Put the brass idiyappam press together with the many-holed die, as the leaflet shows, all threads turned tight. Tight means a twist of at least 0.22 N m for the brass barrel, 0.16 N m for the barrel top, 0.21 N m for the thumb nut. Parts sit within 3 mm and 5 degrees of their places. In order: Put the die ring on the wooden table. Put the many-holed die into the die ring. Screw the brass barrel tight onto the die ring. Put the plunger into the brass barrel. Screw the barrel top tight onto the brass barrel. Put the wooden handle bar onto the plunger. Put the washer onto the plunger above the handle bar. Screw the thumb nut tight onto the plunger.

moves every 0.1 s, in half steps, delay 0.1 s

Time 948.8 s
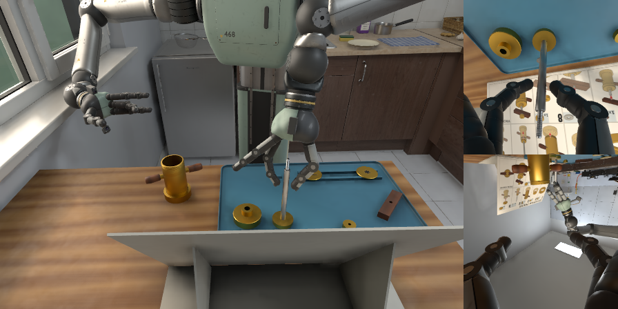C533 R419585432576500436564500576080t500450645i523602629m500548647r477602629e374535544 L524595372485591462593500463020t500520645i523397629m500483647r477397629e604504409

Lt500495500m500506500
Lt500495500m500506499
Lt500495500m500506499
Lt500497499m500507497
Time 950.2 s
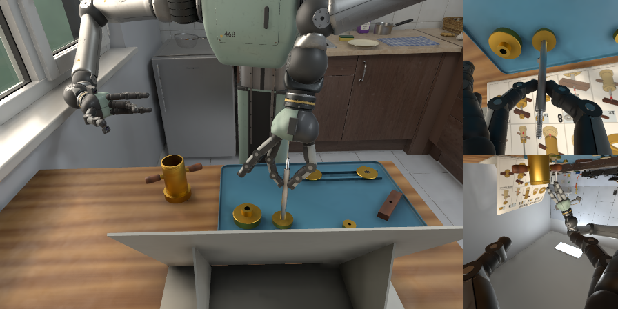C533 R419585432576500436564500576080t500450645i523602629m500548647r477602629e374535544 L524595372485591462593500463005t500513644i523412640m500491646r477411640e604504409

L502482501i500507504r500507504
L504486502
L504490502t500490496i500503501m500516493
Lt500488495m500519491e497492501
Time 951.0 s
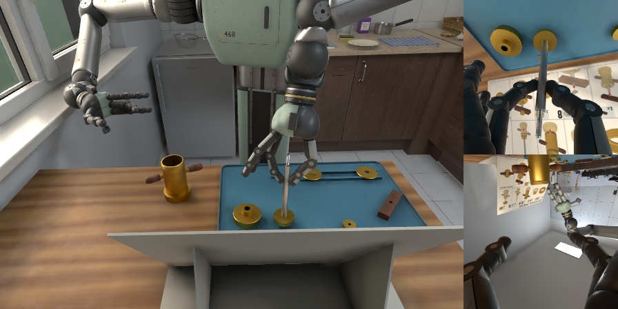C533 R419585432576500436564500576080t500450645i523602629m500548647r477602629e374535544 L524592372485591462593500463005t500514645i523422645m500491646r477421645e604502410

L481456511500506500500
L458442522502510501500
L434436531502516501500
L421440535500520500500e441456498
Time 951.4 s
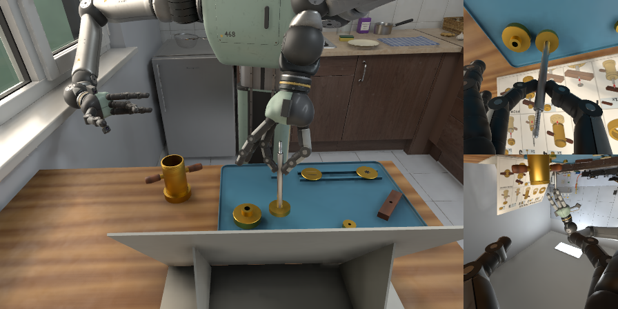C533 R420585432576500436564500576080t500450645i523602629m500548647r477602629e374535544 L518584374483592464591501459004t500513644i523422645m500491646r477422645e601498410

L417446538500520500500
L417450540502522501500
L417454538502522501500
L415458539501522503500
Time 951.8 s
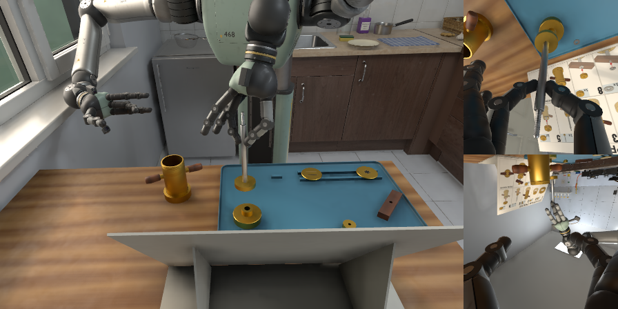C533 R419585432576500436564500576080t500450645i523602629m500548647r477602629e374535544 L499573382478592467584501445004t500513644i523422645m500491646r477422645e588490410

L411458542501524503500e431474505
L411462542499524502500e429476508
L411468542499522502500e428484507
L409476543501520503500e423490508
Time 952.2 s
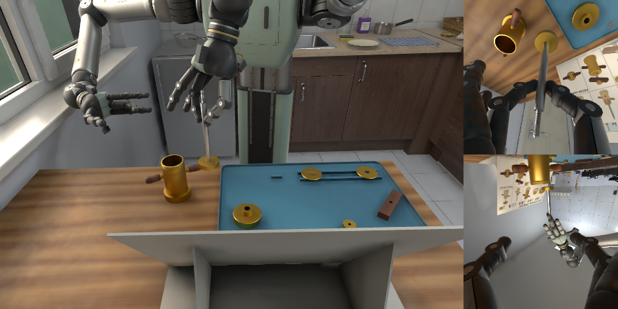C533 R419585432576500436564500576080t500450645i523602629m500548647r477602629e374535544 L479565391472592472573502432004t500513644i523422645m500491646r477422645e573484411

L415486539498516504500e427494509
L440506529498512504500e445504504
L466520519
L489514508499502502500
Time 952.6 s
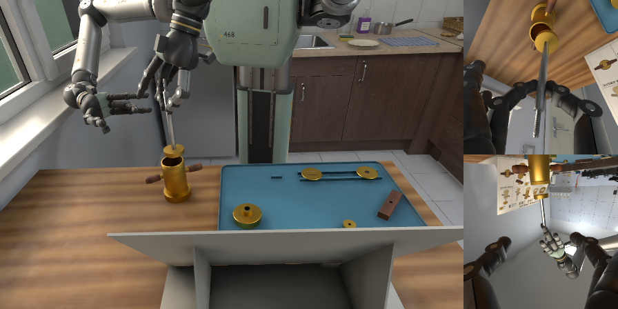C533 R419585432576500436564500576080t500450645i523602629m500548647r477602629e374535544 L460563399467591476563502423004t500513644i523422645m500491646r477422645e558483412

hold
L504496502
hold
hold
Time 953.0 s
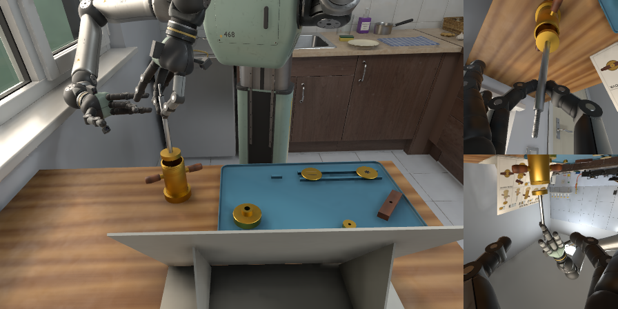C533 R419585432577500436564500577080t500450645i523602629m500548647r477602629e374535544 L459565400467591476563502422004t500513644i523422645m500491646r477422645e556484412

hold
hold
hold
L506496501
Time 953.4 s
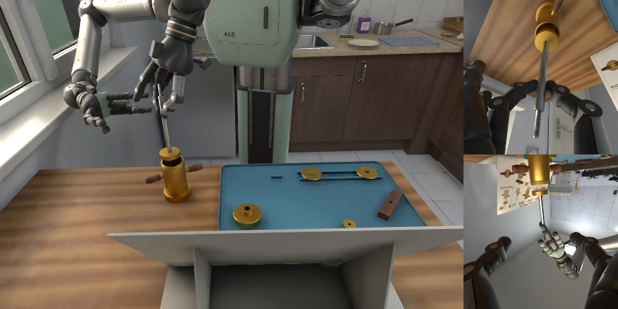C533 R419585432576500436564500576080t500450645i523602629m500548647r477602629e374535544 L458565400467591476563502422004t500513644i523422645m500491646r477422645e556484412

hold
hold
hold
L504506500504500502500
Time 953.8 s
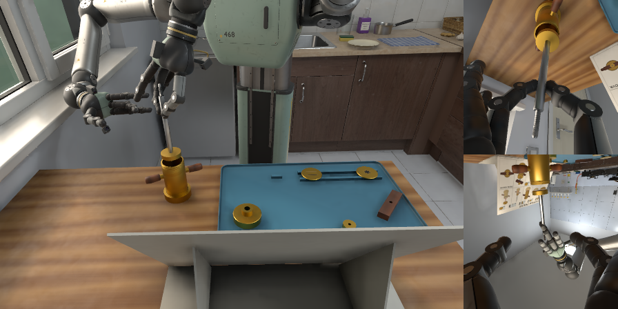C533 R419585432576500436564500576080t500450645i523602629m500548647r477602629e374535544 L459565400467591476563502422004t500513644i523422645m500491646r477422645e557484412

L505514498505500503500
L505516498505500503500
L504514502
L504510502
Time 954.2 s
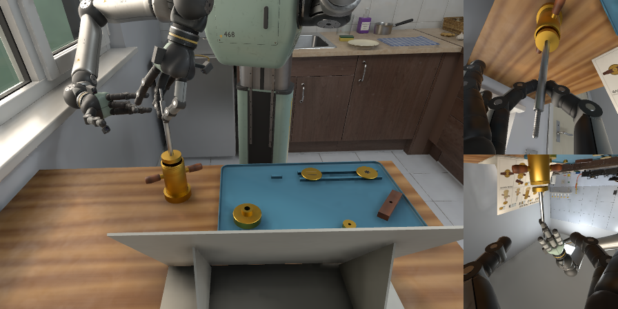C533 R419585432576500436564500576080t500450645i523602629m500548647r477602629e374535544 L459568399465591479563506422004t500513644i523422645m500491646r477422645e558487410

L503508504
L503504504
hold
hold
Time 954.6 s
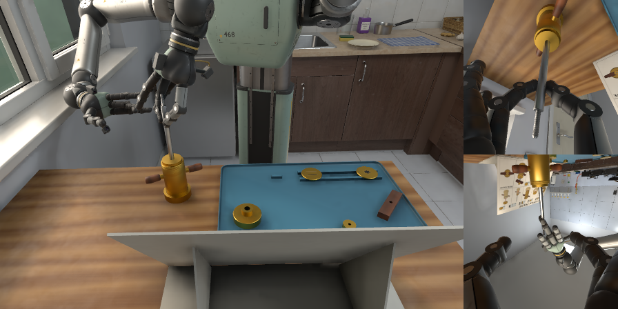C533 R419585432576500436564500576080t500450645i523602629m500548647r477602629e374535544 L459571399465591479563506422004t500513644i523422645m500491646r477422645e557488409

hold
L504516502
L504536502
L504546502
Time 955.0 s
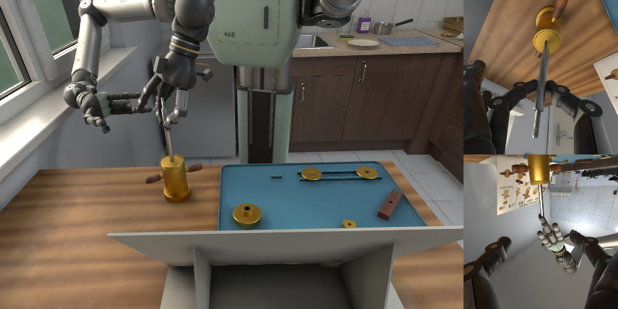C533 R419585432576500436564500576080t500450645i523602629m500548647r477602629e374535544 L459574399465592479563506422004t500513644i523422645m500491646r477422645e557489409

L504550502
L503552504e486526491
L503550504e486524493
L503546504
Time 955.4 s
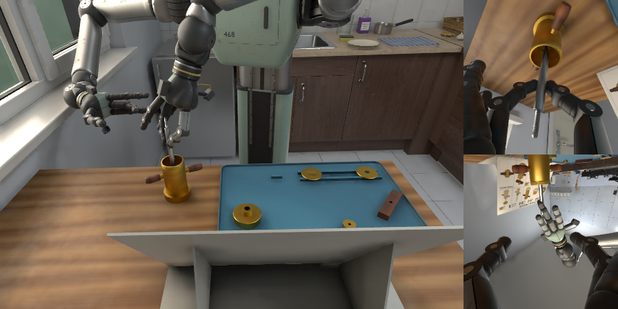C533 R419585432576500436564500576080t500450645i523602629m500548647r477602629e374535544 L459585399466592479563506422004t500513644i523422645m500491646r477422645e555495407

L504542502
L504528500
L504516502
L503504504
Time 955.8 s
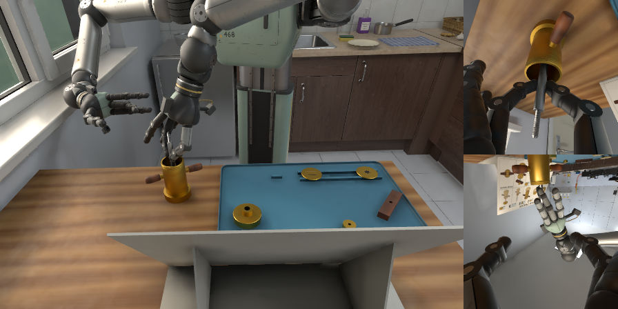C533 R419585432576500436564500576080t500450645i523602629m500548647r477602629e374535544 L459594399465591479562506422004t500513644i523422645m500491646r477422645e554501405

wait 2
L504500502
L504502502t500486494m500523488
Lt500495498m500508497
Lt500501500m500500501
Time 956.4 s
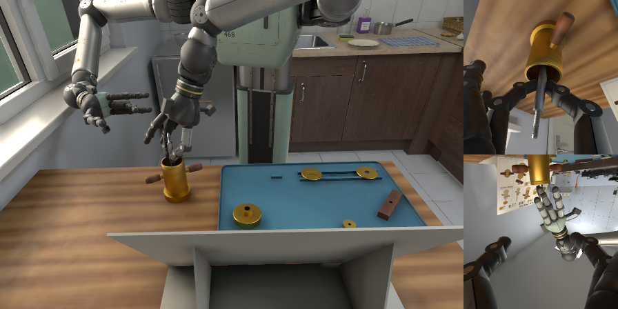C533 R419585432576500436564500576080t500450645i523602629m500548647r477602629e374535544 L459594399465591479562506422004t500513644i523422645m500491646r477422645e554501405

Lm500499500
Lt500501500
Lt500501500m500500499
Lt500503500m500498499
Lt500508500i500492496m500491499r500492496
